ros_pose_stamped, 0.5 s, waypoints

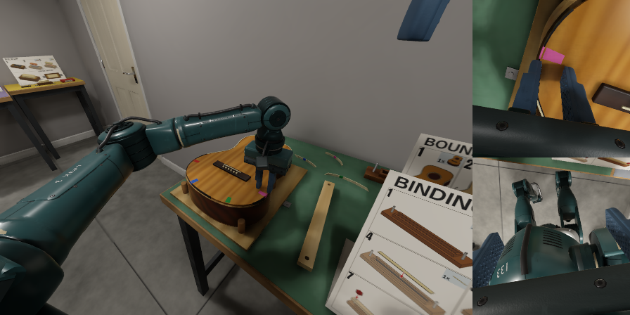R 272 -94 472, 0 0 -100, 0 -100 0, 110. L 497 69 116, -1 0 -100, 23 97 -1, 22. Base. Camera 114 27 463, 79 26 -56, 31 -95 0
right_pose: {position: {x: 0.2720, y: -0.0939, z: 0.4725}, orientation: {x: -1.000, y: 0.000, z: 0.000, w: 0.001}}
right_gripper: {position: 0.1100}
left_pose: {position: {x: 0.4973, y: 0.0688, z: 0.1158}, orientation: {x: -0.115, y: -0.993, z: 0.003, w: 0.005}}
left_gripper: {position: 0.0221}
base: {forward: 0.0000, left: 0.0000, turn_left: 0.000}

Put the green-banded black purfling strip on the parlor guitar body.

right_pose: {position: {x: 0.2722, y: -0.0939, z: 0.5255}, orientation: {x: -1.000, y: 0.000, z: 0.000, w: 0.001}}
left_pose: {position: {x: 0.4972, y: 0.0690, z: 0.1696}, orientation: {x: -0.115, y: -0.993, z: 0.002, w: 0.004}}
base: {forward: 0.0000, left: -0.0001, turn_left: -0.001}
